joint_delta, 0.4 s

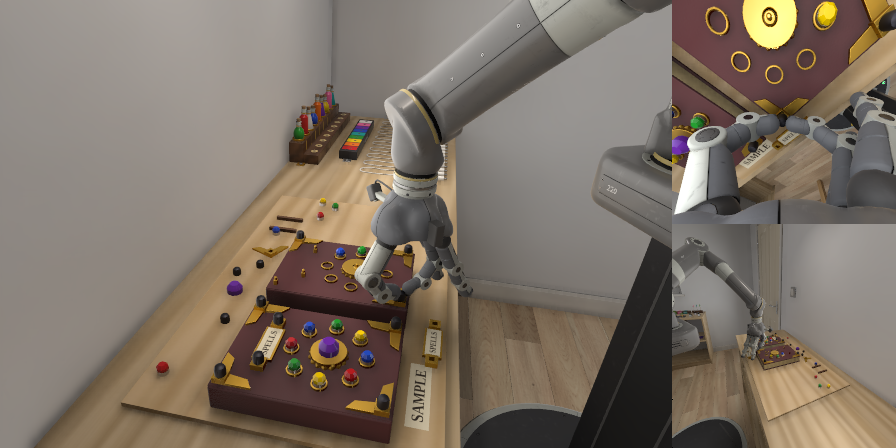R joints -44 56 -64 130 60 59 78, 455 -78 66, 1 0 -100, -97 -23 -1, 7, tips 0 -18 158, 30 95 176, 0 12 160, -30 103 173. Torso joints 798. Base. Camera 707 467 502, -22 -85 -47, -97 24 3

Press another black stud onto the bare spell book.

R497496496501491503504493t500511494i500501500m500481490r500502499 B500500500
